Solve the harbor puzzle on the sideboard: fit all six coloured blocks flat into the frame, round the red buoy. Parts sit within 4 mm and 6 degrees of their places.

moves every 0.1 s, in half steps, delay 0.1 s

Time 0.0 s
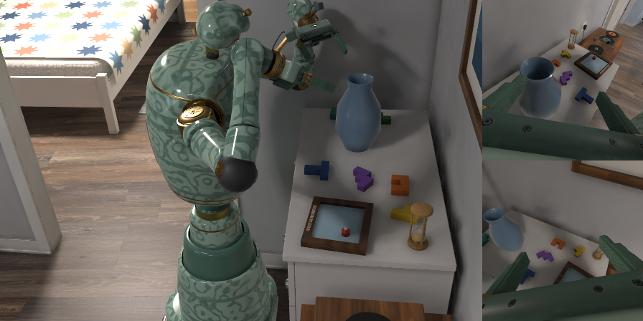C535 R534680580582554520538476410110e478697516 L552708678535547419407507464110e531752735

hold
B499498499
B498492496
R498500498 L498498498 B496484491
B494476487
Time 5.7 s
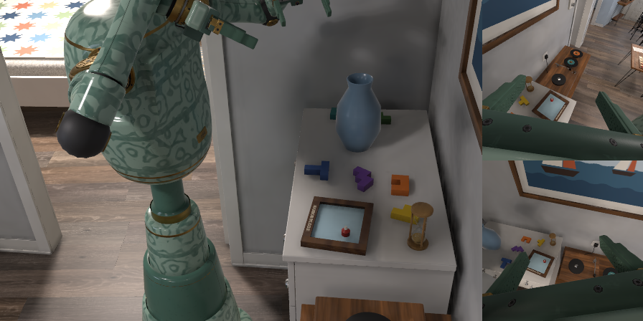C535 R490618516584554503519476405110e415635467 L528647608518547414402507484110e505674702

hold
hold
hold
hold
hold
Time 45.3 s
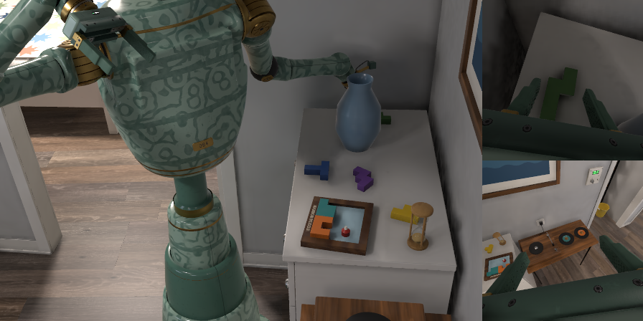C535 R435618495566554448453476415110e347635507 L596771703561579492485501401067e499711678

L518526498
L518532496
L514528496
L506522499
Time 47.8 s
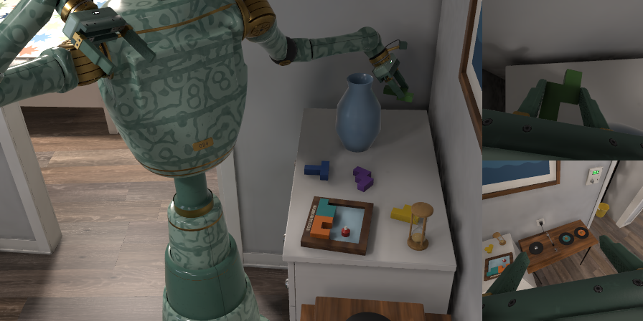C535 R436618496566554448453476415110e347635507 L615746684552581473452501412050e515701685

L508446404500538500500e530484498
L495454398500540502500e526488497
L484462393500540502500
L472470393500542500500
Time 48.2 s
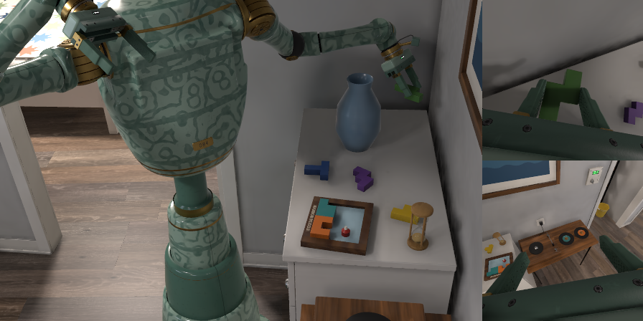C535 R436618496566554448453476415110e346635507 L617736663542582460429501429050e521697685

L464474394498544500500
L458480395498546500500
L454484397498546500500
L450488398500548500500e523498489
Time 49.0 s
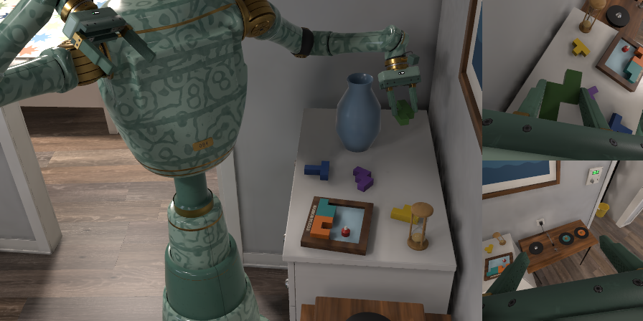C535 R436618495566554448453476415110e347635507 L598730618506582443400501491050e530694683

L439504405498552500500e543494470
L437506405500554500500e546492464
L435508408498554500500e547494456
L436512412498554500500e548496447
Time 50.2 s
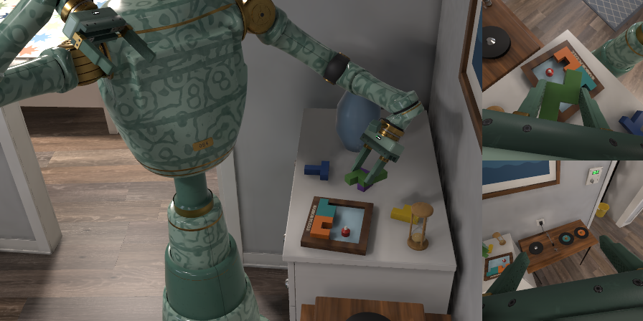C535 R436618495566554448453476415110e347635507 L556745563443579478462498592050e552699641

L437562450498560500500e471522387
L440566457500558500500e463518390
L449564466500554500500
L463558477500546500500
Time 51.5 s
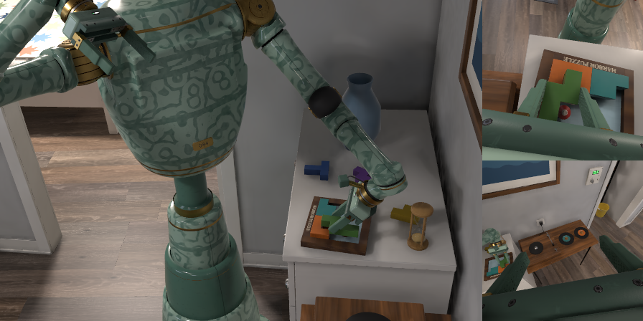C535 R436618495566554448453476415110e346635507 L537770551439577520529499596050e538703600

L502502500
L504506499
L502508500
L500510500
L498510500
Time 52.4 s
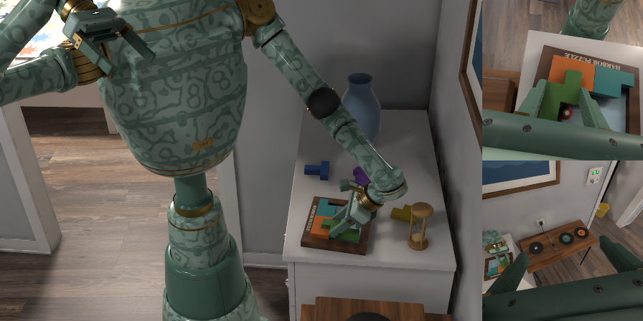C535 R435618495566554448453476415110e346635507 L537774551439577520529498596050e537702597

L500510502
L500510500
L500508500
L500506500
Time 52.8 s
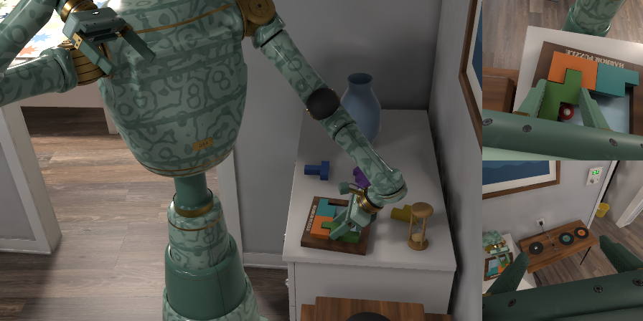C535 R435618495566554448453476415110e346635507 L538776551440577519529498596050e537702595

hold
hold
hold
hold
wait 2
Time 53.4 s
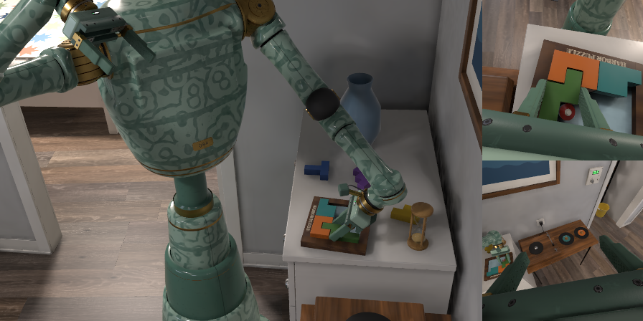C535 R436618495566554448453476415110e346635507 L538777551440578520529498596050e536702594

hold
L498500502500500500510
L498500502500500500507
hold
L500498500
L500496500
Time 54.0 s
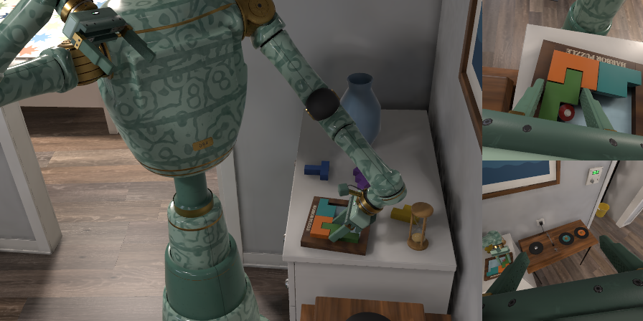C535 R436618495566554448453476415110e346635507 L537777551440578520529498596057e536702595

L500488500
L500476502
L498464502
L503456506498502498500
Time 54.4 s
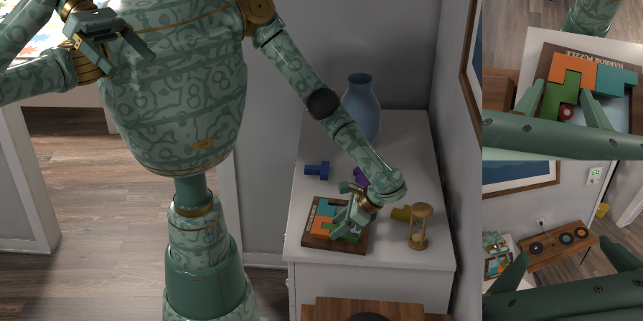C535 R436618495566554448453476415110e346635507 L537774551440578519529498596057e537703597

L513458521494514489500
L523466539491526479496
L537482566488538471500e521514582
L546498589484546470496e517516597
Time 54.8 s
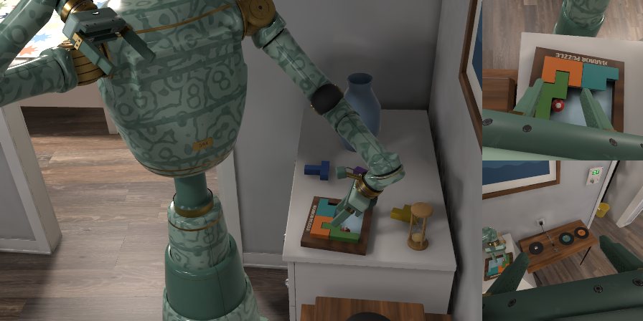C535 R436618495566554448453476415110e346635507 L540766555449584521538499593053e542705608

L543508601482550474500e510514608
L534512606485552480496e504508610
L516512609490554487500e500502609
L500508609495554495496e496494605
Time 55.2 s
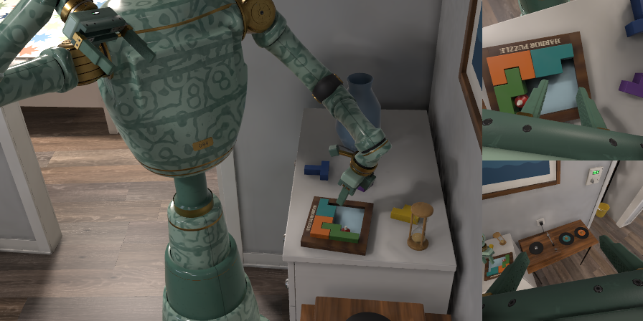C535 R436618495566554448453476415110e346635507 L549766575475594523568500573045e544708631

L488504610500554500500e495484598
L482502611504554503500e496476589
L478502612513556504500e498472577
L476504612521556505500e502470562
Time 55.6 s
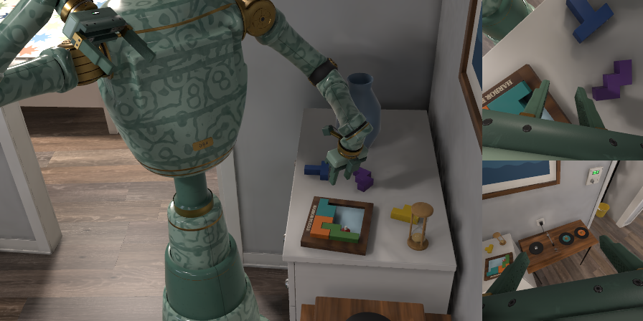C535 R435618495566554448453476415110e346635507 L548767599487595529591500540041e543705653

L480506610529554504500e504472546
L483508601533552504500e502480532
L488514580531542502500
L492518560526532499500
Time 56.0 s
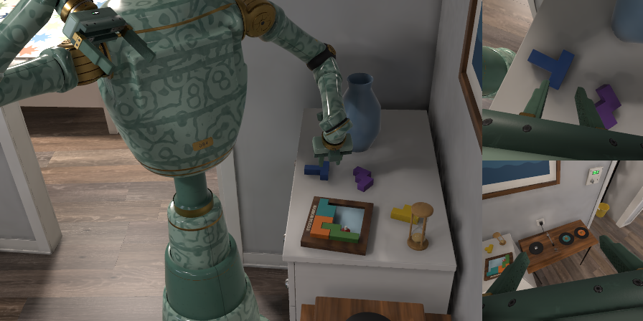C535 R435618495566554448453476415110e346635507 L543768621499588548600500501041e543699664

L494518535520522497500
L498516516512514498500
L499510506506506499500
hold
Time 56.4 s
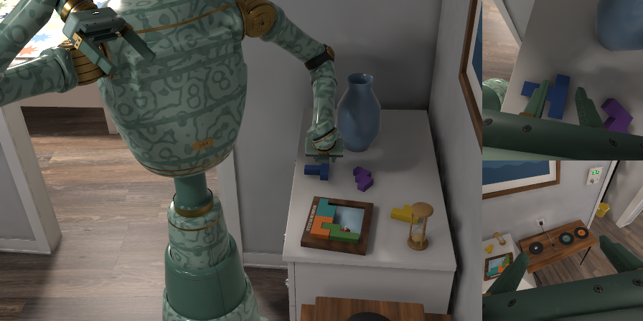C535 R435618495566554448453476415110e347635507 L542771630510580560598501483041e542700664

L500500500
hold
L500502502
L502512512
L505522524
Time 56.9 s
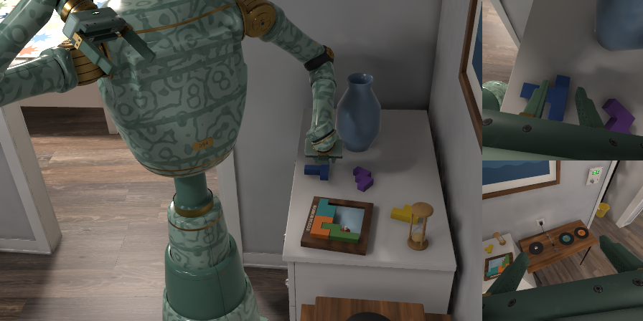C535 R436618495566554448453476415110e347635507 L542772630511579560598501482041e541701663

L503528524
L502526518
L501518510
L503510504
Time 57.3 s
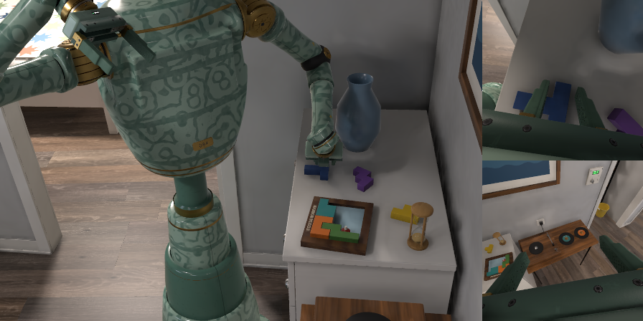C535 R435618496566554448453476415110e347635507 L543778635510579560598501482041e539702666

L500504500
hold
hold
L500500500500500500460
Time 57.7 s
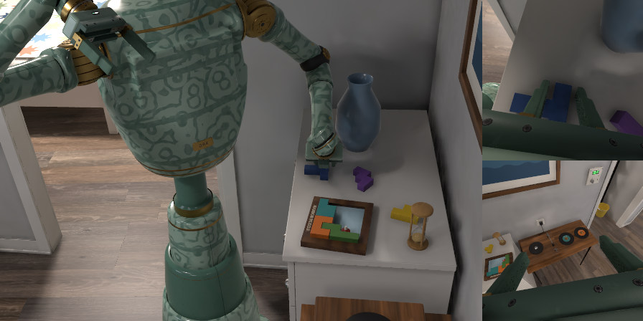C535 R435618495566554448453476415110e347635507 L543779635510579560598501482041e538702666

hold
hold
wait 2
L500492500
L500484500e501494508
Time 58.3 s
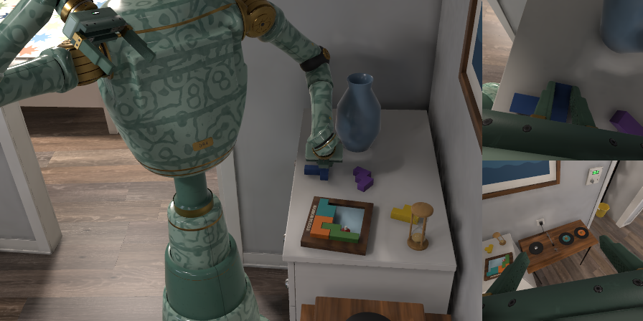C535 R435618495566554448453476415110e347635507 L543779635510579560598501482024e538702666

L500470502
L498458502
L501450490490500503500
L503448473472500506500
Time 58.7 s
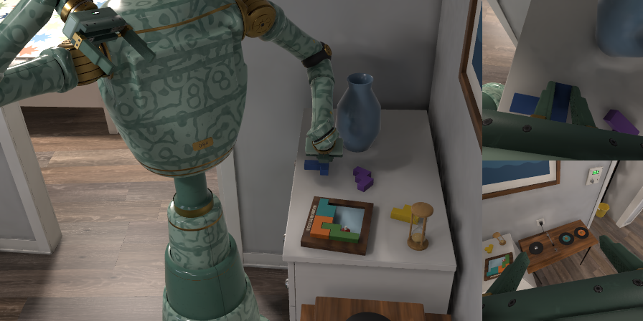C535 R435618495566554448453476415110e347635507 L543773635511579560598501482024e541699667

L507452443461502509500e514462528
L512460410455504510500e503488510
L522472390457506510500
L531482385467506506500
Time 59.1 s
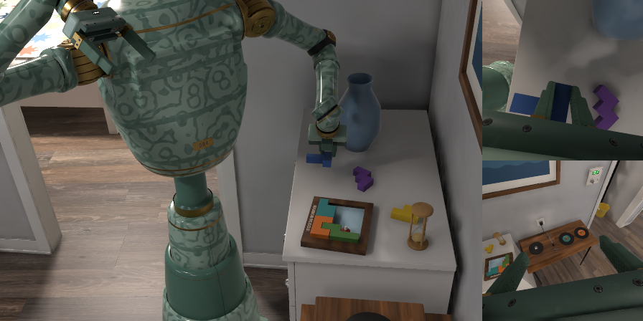C535 R435618496566554448453476415110e346635507 L544763623506593537598501480024e544692672

L538492386478504503500e504542439
L540500390488504502500e504550419
L543504396500504500500e505546399
L545508399510504497500e506538378
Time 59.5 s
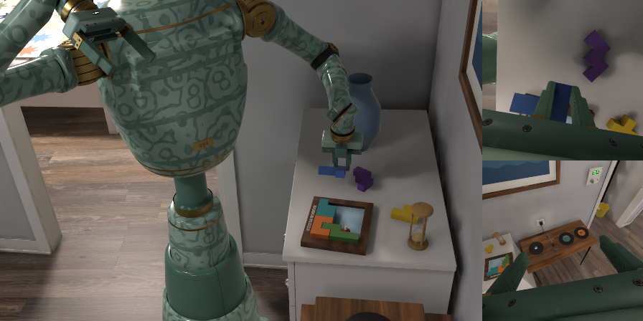C535 R436618495566554448453476415110e347635507 L552761599503598521597502477024e545700659

L541510398519504493500e502530361
L533510397529504490500e494520344
L514506403535506489500e485504341
L487504415537506489500e485482351
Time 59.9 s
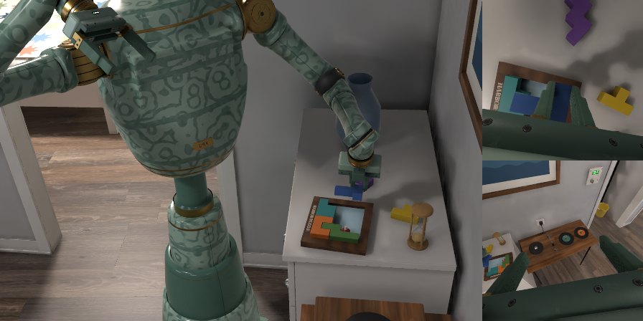C535 R436618496566554448453476415110e347635507 L561764578507594534597502475024e546706629

L476510439535504487500e484474375
L479516464529502488500e474482407
L486520486517502492500
L495518495
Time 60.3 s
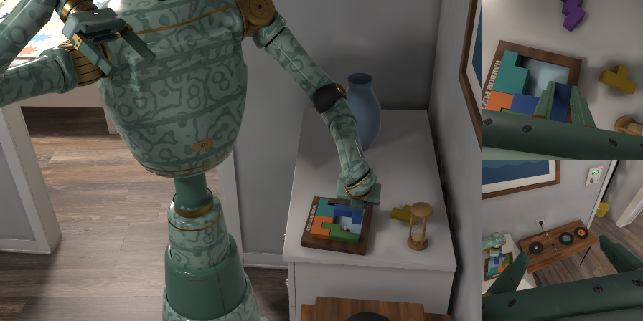C535 R435618495566554448453476415110e347635507 L557767564514581557596502472024e541703602

L500514500
hold
hold
hold
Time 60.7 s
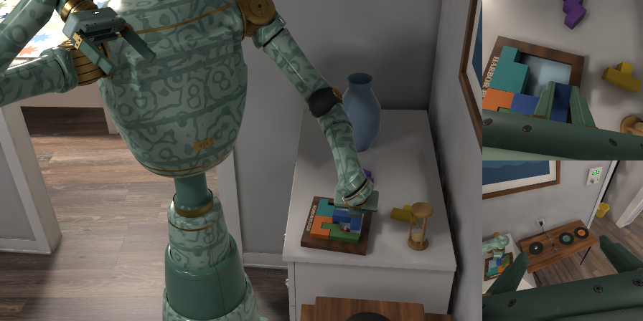C535 R436618495566554448453476415110e347635507 L557770563516579559596501472024e538703599

L500500500
L500504500
L500508500500502500500
L500510500
L500510500
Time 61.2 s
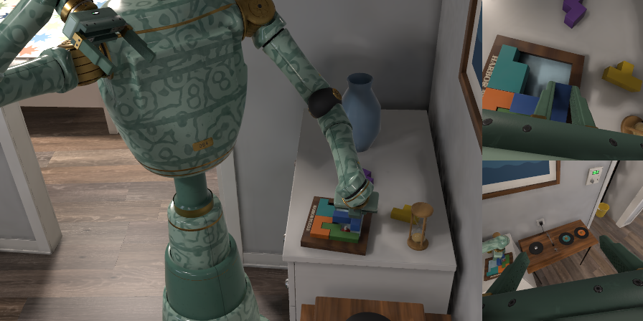C535 R436618495566554448453476415110e347635507 L557771563517579559596501471024e538703598

L500510500
L500510500
L500510500
L500510500
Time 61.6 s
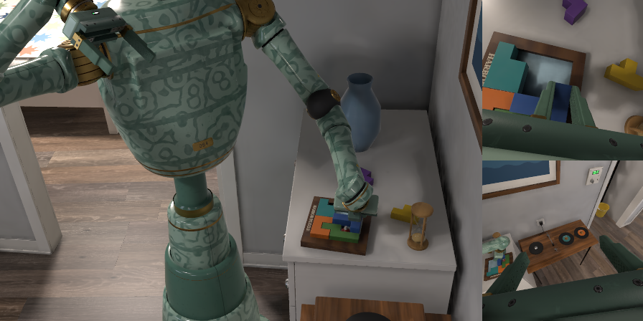C535 R435618495566554448453476415110e347635507 L557773563517579559596501471024e537703597

L498510500
L498510500
L500510500
L500508498
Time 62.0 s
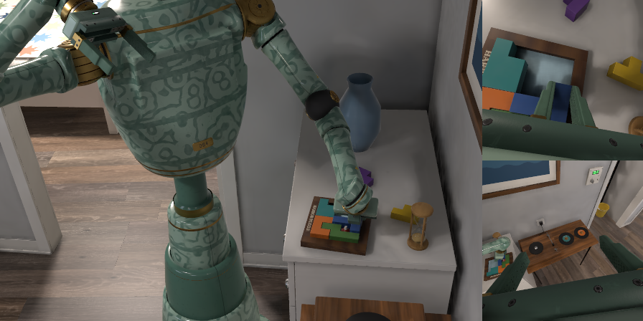C535 R436618495566554448453476415110e347635507 L556776563517579559596501471024e536704596

L500506498
hold
hold
hold
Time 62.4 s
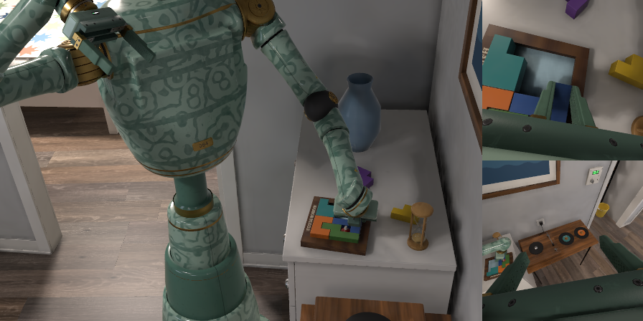C535 R435618495566554448453476415110e347635507 L556777563517579559596501471024e535703595

L500502502500500500510
L500502502500500500508
hold
hold
L498496500
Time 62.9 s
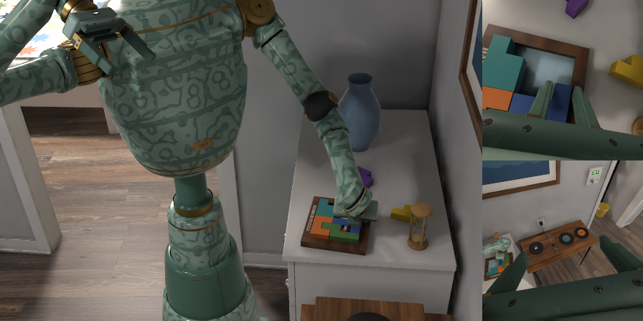C535 R435618495566554448453476415110e347635507 L557777563517579559596501471032e535703595

L498486500
L500476502
L500464502
L500458502500504500500
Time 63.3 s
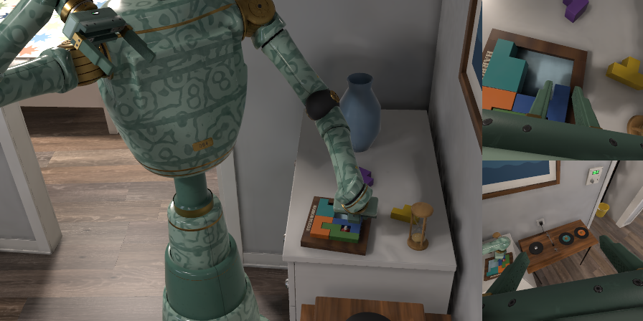C535 R435618495566554448453476415110e347635507 L556774563517579558596501471032e536704597

L502464502494518503500
L504474501489532506509
L513478504485544508500
L521478503483554508508
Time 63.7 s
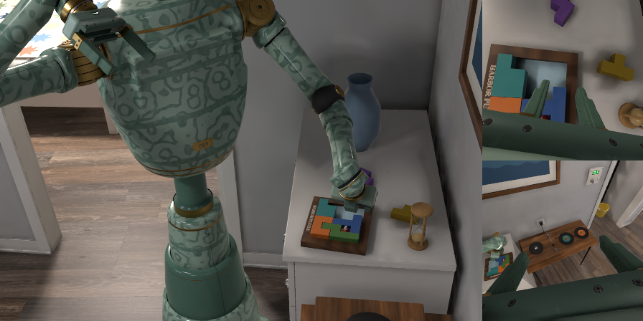C535 R435618495566554448453476415110e347635507 L557766563524583550589501455041e541704604

L527478503485556510500
L531482504487556512509
L535486504489558511500
L539488505491560511508
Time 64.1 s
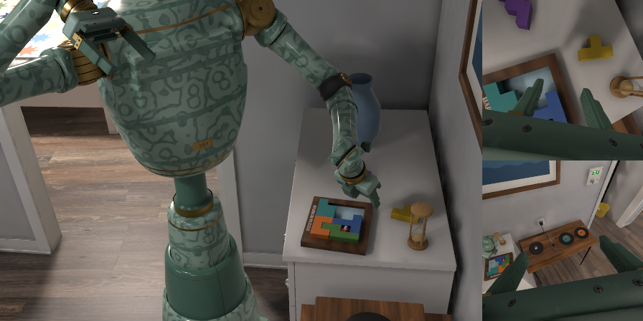C535 R435618495566554448453476415110e347635507 L563762564533590528563501422059e548702618

L541490505495560511500
L543492506497558508500
L546494510497558504500
L550500514498560502500
